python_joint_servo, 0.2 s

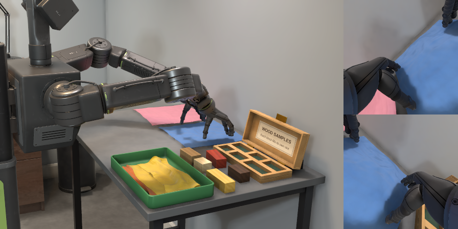R joints 99 13 -116 70 -112 54 -106, 669 -38 827, 2 0 -100, 100 -5 2, 81, tips 12 -10 103, 18 89 104, 3 89 105, -11 90 102, -24 87 86. L joints 101 27 -119 74 73 -44 57, 679 147 827, 1 0 -100, -100 6 -1, 81, tips 12 10 103, 18 -89 104, 3 -90 105, -11 -90 102, -24 -87 86. Torso joints 593. Base. Camera -306 -1444 1412, 47 84 -29, 88 -48 2
right.servo_j([1.729, 0.220, -2.017, 1.224, -1.950, 0.950, -1.845])
right.gripper.move(0.081)
right.move_thumb(0.012, -0.010, 0.103)
right.move_index(0.018, 0.089, 0.104)
right.move_middle(0.003, 0.089, 0.105)
right.move_ring(-0.011, 0.090, 0.102)
right.move_little(-0.024, 0.087, 0.086)
left.servo_j([1.765, 0.476, -2.074, 1.299, 1.280, -0.770, 0.998])
left.gripper.move(0.081)
left.move_thumb(0.012, 0.010, 0.103)
left.move_index(0.018, -0.089, 0.104)
left.move_middle(0.003, -0.090, 0.105)
left.move_ring(-0.011, -0.090, 0.102)
left.move_little(-0.024, -0.087, 0.086)
torso.move(0.593)
base.move(0.000, 0.000, 0.000)

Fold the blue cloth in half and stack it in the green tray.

right.servo_j([1.718, 0.216, -2.022, 1.217, -1.959, 0.941, -1.840])
right.move_index(0.018, 0.088, 0.104)
right.move_middle(0.003, 0.090, 0.105)
right.move_little(-0.024, 0.089, 0.086)
left.servo_j([1.752, 0.473, -2.076, 1.294, 1.268, -0.762, 1.006])
left.move_thumb(0.012, 0.011, 0.103)
left.move_ring(-0.010, -0.090, 0.102)
left.move_little(-0.024, -0.088, 0.086)
